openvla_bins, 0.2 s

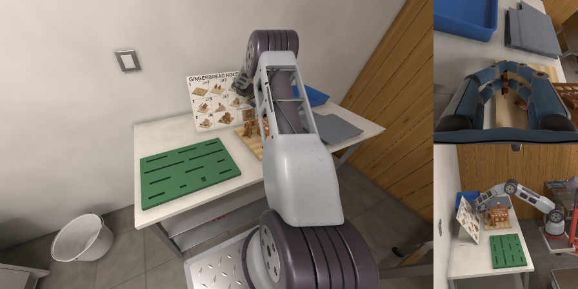R 318 -208 858, 78 42 46, 35 32 -88, 0, tips 19 -5 146, 18 8 146, -18 10 147, -18 -11 147. Base. Camera 531, 0 -72 -69

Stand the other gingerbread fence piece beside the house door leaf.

128 129 129 128 128 128 0 128 128 128 128 128 128 128 128 128 128 128 128 128 128 128
